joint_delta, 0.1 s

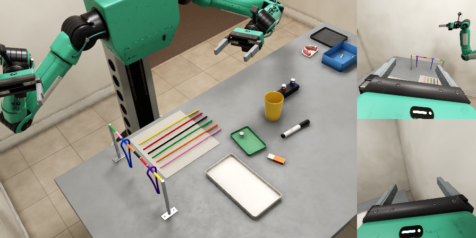R joints 1 56 52 133 -136 74 19, 456 -588 1271, 94 -32 -7, -32 -94 7, 110. L joints 48 52 -39 120 112 -35 139, 545 93 1155, 27 -96 -7, -96 -26 -13, 110. Torso joints 619. Camera 1388 -633 1926, -63 36 -69, 58 81 -10

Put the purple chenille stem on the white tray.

R500501499500499500501500 L500500500500500500500500
